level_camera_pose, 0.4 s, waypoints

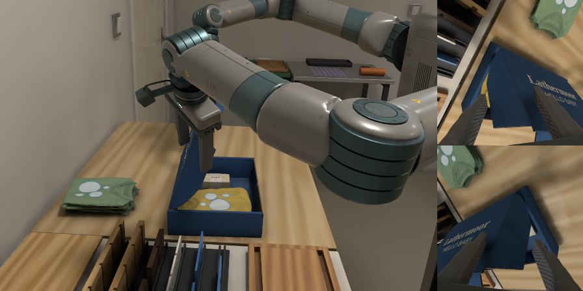R -30 344 1144, -1 88 -48, 61 38 69, 75. L -41 344 815, 2 88 47, -57 -38 73, 75. Base. Camera 557, 1 37 93, 100 -3 0
R492586536499588452561538569075 L490586454502588547443462573075 B500500500

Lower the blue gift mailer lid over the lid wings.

R493586534501588452560538570075 L492586454501588547441462572075
